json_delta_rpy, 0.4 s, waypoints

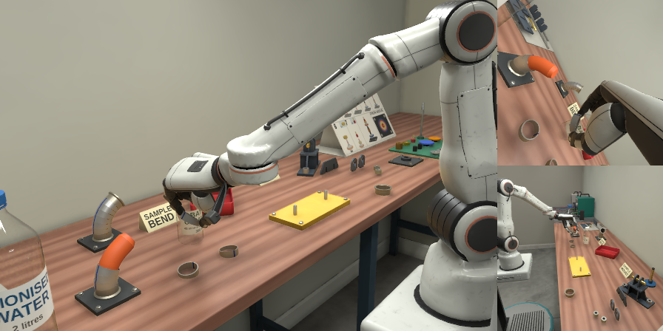R 569 263 123, 42 -36 -83, 90 29 33, 24, tips 21 34 176, 21 97 178, 9 63 90, -14 60 80, -31 59 73. Base. Camera -172 864 525, 65 -70 -29, -74 -67 -4

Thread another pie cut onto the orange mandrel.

{"arm": {"position": {"x": 27.8, "y": 96.6, "z": 7.7}, "rotation": {"roll": 20.0, "pitch": 0.6, "yaw": 8.2}, "grip": 0.07, "thumb": {"thumb_x": 0.6, "thumb_y": 13.0, "thumb_z": -2.8}, "index": {"index_x": 1.2, "index_y": -12.5, "index_z": -2.5}, "middle": {"middle_x": 0.0, "middle_y": 0.9, "middle_z": -0.5}, "ring": {"ring_x": -1.0, "ring_y": 2.0, "ring_z": -1.0}, "little": {"little_x": 0.5, "little_y": 0.0, "little_z": -0.2}}, "base": {"forward": 0.0, "left": -0.2, "turn_left": 0.0}}
